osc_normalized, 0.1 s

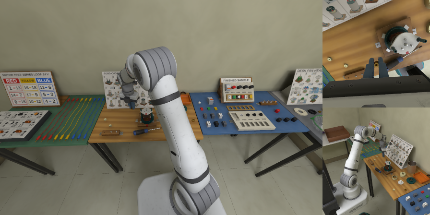R 589 209 155, 0 0 -100, -43 -90 0, 10. Base. Camera 3 133 710, 69 -15 -71, -21 -98 0

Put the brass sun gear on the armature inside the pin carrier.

[-0.007, -0.115, 0.022, 0.005, -0.002, 0.082, 1.00, 0.000, 0.000, 0.000]
